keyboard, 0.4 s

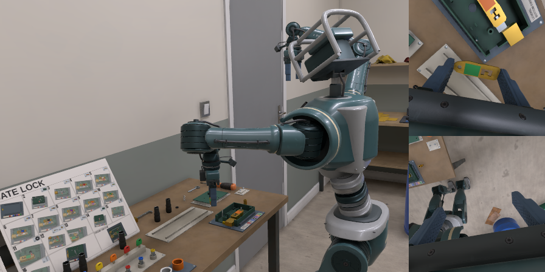R 399 90 1604, 0 100 0, 58 0 82, 110. L 4 510 1248, -1 100 1, 7 1 -100, 73. Base. Camera 595, -1 21 98, 100 5 0

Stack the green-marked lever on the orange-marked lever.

L> d77 f16 w6 e35 x4
